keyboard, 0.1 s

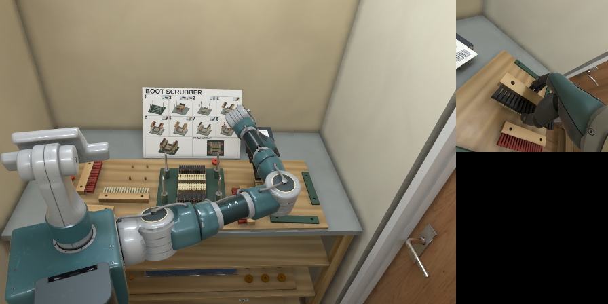R 184 831 957, 0 100 -1, 100 0 7, 55, tips 15 11 124, 23 81 126, 6 81 125, -10 43 56, -22 41 51. Base. Camera 996, 5 64 77, 100 -7 0

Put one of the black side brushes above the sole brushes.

> a9 r3 x15 thumb 0 -2 0 index 1 1 0
